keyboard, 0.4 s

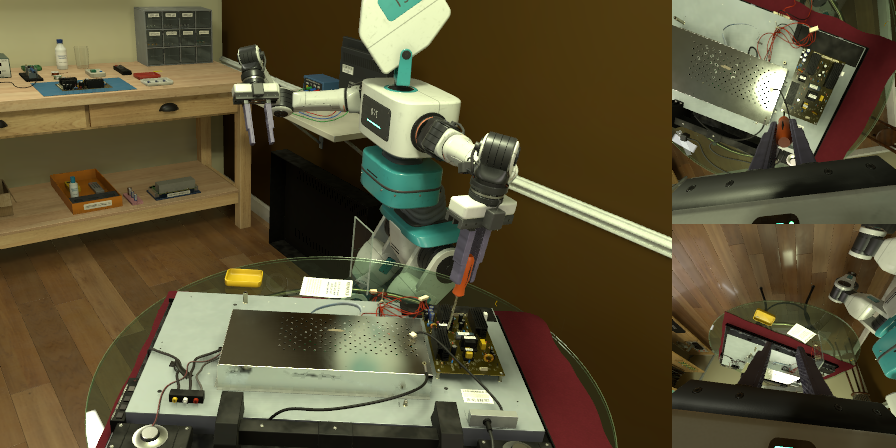R -181 552 1754, 20 82 -54, 93 0 35, 46. L 288 589 1075, -10 100 1, 87 8 49, 23. Base. Camera 888, 3 42 91, 100 -6 0

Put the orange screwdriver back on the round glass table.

L> a90 r13 w29 i3 q2 j5 x22
